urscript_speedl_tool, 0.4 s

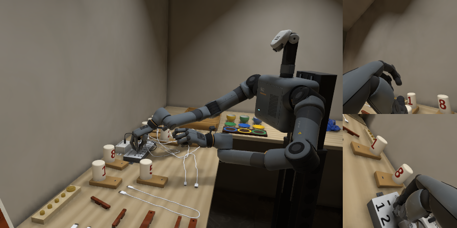R -167 545 1289, -19 98 -1, -92 -19 -34, 0, tips 16 40 123, 24 49 124, 6 54 126, -14 43 56. L 29 423 1096, -85 47 23, 51 69 51, 12, tips 17 -26 107, 26 -66 109, 6 -44 75, -13 -41 67. Base. Camera 607, 1 26 97, 100 -3 0

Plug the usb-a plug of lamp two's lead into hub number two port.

speedl(in_tool([-0.004, -0.008, 0.028, 0.00, 0.00, 0.00]), a=5) # right
rq_move(255) # right
set_thumb([0.000, 0.003, -0.003]) # right
set_index([0.000, -0.003, -0.002]) # right
set_middle([0.000, -0.002, -0.002]) # right
set_ring([0.000, 0.000, 0.000]) # right
speedl(in_tool([0.000, 0.000, 0.000, 0.00, 0.00, 0.00]), a=5) # left
rq_move(222) # left
set_thumb([0.000, 0.000, 0.000]) # left
set_index([0.000, 0.000, 0.000]) # left
set_middle([0.000, 0.000, 0.000]) # left
set_ring([0.000, 0.000, 0.000]) # left
set_base([0.000, 0.000, 0.000])
